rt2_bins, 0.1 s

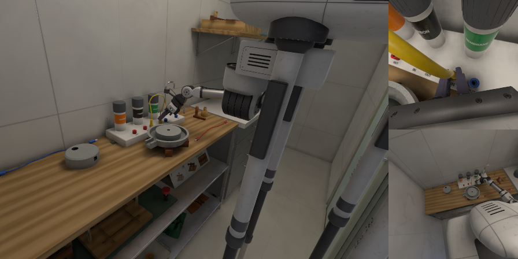R 754 -198 876, 57 31 -76, 48 -88 0, 13. Base. Camera 29 607 1325, 47 -77 -43, -82 -56 10

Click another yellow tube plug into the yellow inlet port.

0 128 128 129 128 128 128 255 128 128 128
